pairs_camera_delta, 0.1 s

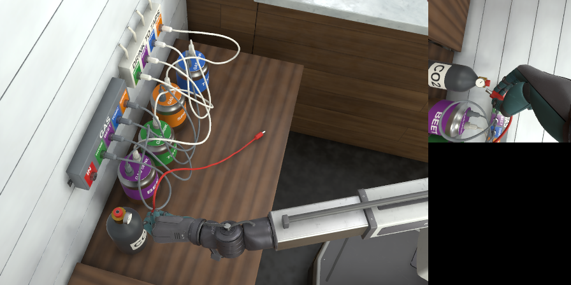R -153 194 1160, -46 -39 79, -88 29 -37, 11, tips 15 36 122, 23 62 123, 7 62 123, -8 29 64, -17 31 57. Base. Camera 2155, 0 -49 -87

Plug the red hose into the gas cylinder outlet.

position x=-53 y=-22 z=-35 rotation rx=+13.6 ry=-2.5 rz=-0.3 grip=-11 thumb thumb_x=+2 thumb_y=+21 thumb_z=-9 index index_x=-1 index_y=-10 index_z=-3 middle middle_x=-1 middle_y=-12 middle_z=-5 ring ring_x=+0 ring_y=+0 ring_z=-2 little little_x=+1 little_y=+0 little_z=+1 | base forward=+0 left=+0 turn_left=+0.0
